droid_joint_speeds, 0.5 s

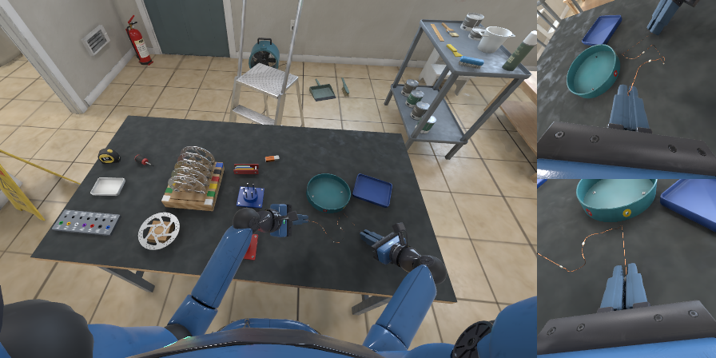R joints 43 -9 98 52 -78 99, 450 -327 820, 67 42 -61, 53 -85 0, 8. L joints -25 -2 104 39 -60 95, 466 -98 899, 34 -76 -55, -86 -2 -50, 2. Torso joints 695. Base. Camera 105 3 1611, 59 2 -81, 4 -100 0

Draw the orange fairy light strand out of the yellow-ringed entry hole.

[-0.17, 0.03, 0.24, -0.33, -0.13, 0.37, 1.00, 0.00, 0.00, 0.00, 0.00, 0.00, 0.00, 1.00, 0.000, 0.000, 0.000, 0.000]
